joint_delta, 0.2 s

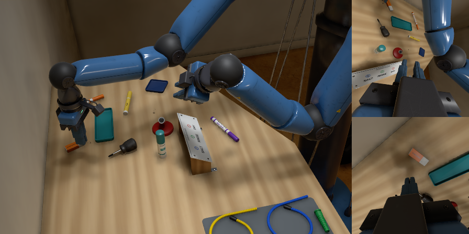R joints 8 45 58 0 -102 41, 676 -295 869, 1 1 -100, -75 -66 -1, 2. L joints -26 15 122 44 -102 13, 427 -122 1019, 4 -77 -63, -62 -52 59, 20. Torso joints 629. Base. Camera 958 630 1681, -43 -64 -63, -79 60 -7

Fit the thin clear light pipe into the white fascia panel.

R509434662535429559498 L499500501499500501500 B500500500
